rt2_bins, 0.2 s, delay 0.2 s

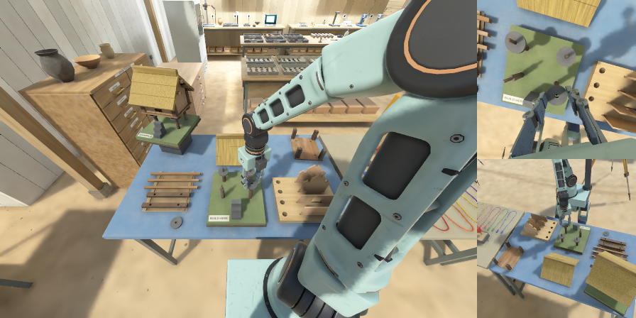R 374 82 123, 1 0 -100, 50 -87 0, 46. Base. Head 0 47. Camera 0 135 652, 69 0 -73, 0 -100 0

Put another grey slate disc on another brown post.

0 128 128 117 128 128 128 188 128 128 128 128 128
